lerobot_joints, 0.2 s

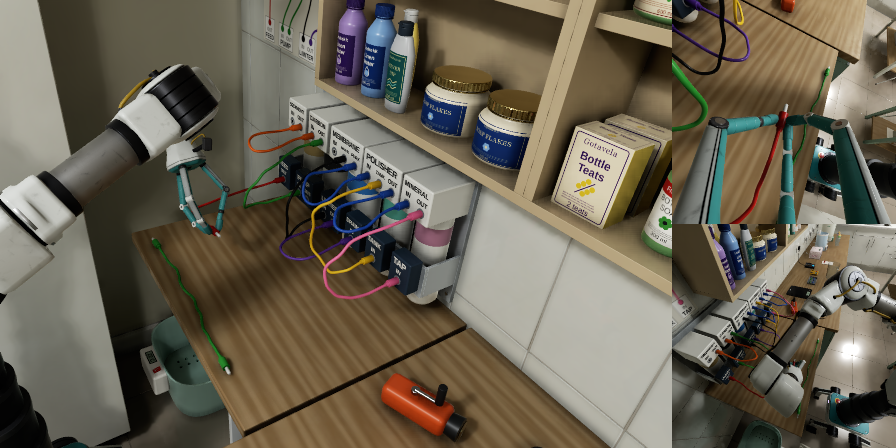R joints 121 -9 -119 74 -70 106 76, 487 25 121, 4 -64 -77, -99 6 -10, 8, tips 0 -16 197, 9 5 197, 2 6 194. Torso joints 293. Base. Camera 126 -899 780, 51 67 -54, 82 -56 8
{"j1.pos": 120.8, "j2.pos": -9.0, "j3.pos": -119.0, "j4.pos": 73.9, "j5.pos": -69.6, "j6.pos": 105.7, "j7.pos": 75.8, "grip.pos": 5, "thumb_x.pos": 0.0, "thumb_y.pos": -15.8, "thumb_z.pos": 197.2, "index_x.pos": 8.5, "index_y.pos": 4.6, "index_z.pos": 196.6, "middle_x.pos": 1.7, "middle_y.pos": 5.9, "middle_z.pos": 193.6, "t1.pos": 293.4, "forward.pos": 0.0, "left.pos": 0.0, "turn_left.pos": 0.0}

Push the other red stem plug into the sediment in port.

{"j1.pos": 125.0, "j2.pos": -11.9, "j3.pos": -115.8, "j4.pos": 73.3, "j5.pos": -73.1, "j6.pos": 105.1, "j7.pos": 65.3, "grip.pos": 8, "thumb_x.pos": 0.0, "thumb_y.pos": 5.4, "thumb_z.pos": 189.8, "index_x.pos": -14.6, "index_y.pos": -8.6, "index_z.pos": 185.3, "middle_x.pos": 15.3, "middle_y.pos": -8.5, "middle_z.pos": 185.9, "t1.pos": 293.0, "forward.pos": -0.1, "left.pos": -0.1, "turn_left.pos": 0.0}
